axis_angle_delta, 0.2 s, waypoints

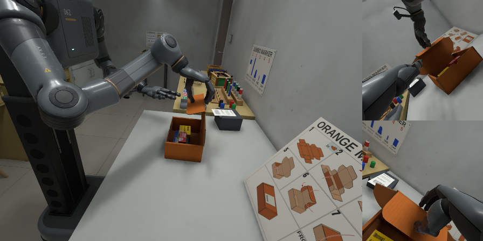R 591 -87 1015, 17 0 -98, 98 -5 17, 36, tips 17 21 124, 26 73 125, 6 73 125, -15 73 121. L 434 82 893, 54 -18 -82, -78 25 -57, 26, tips 58 -103 74, 33 -138 102, 6 -153 101, -22 -141 101. Base. Camera 518 -720 1249, 2 88 -47, 100 2 8

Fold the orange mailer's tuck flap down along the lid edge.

right position: 0.8 -0.1 2.8; rotation: -0.14 0.98 -0.12 0.6; gripper: 3.5; thumb: 0.0 0.0 0.0; index: 0.0 0.0 0.0; middle: 0.0 0.0 0.0; ring: 0.0 0.0 0.0
left position: 0.7 2.8 0.7; rotation: 0.57 0.81 0.14 1.0; gripper: 2.7; thumb: 0.0 0.0 0.0; index: 0.0 -0.5 -0.6; middle: 0.0 -0.1 -0.1; ring: 0.0 -0.3 -0.4
base: 0.0 0.0 0.0
